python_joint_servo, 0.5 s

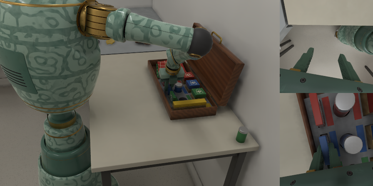R joints 80 70 -113 111 -124 50 171, 396 -330 853, 19 19 -96, 70 -71 0, 13. L joints 79 60 -83 135 -137 110 -19, 334 227 1003, 1 0 -100, -85 -53 -1, 60. Torso joints 381. Base. Camera -564 -796 1537, 69 45 -56, 56 -83 1
right.servo_j([1.398, 1.224, -1.973, 1.930, -2.171, 0.866, 2.980])
right.gripper.move(0.013)
left.servo_j([1.380, 1.044, -1.454, 2.352, -2.388, 1.924, -0.338])
left.gripper.move(0.060)
torso.move(0.381)
base.move(0.000, 0.000, 0.000)

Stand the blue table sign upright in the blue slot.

right.servo_j([1.397, 1.225, -1.973, 1.930, -2.171, 0.865, 2.979])
right.gripper.move(0.028)
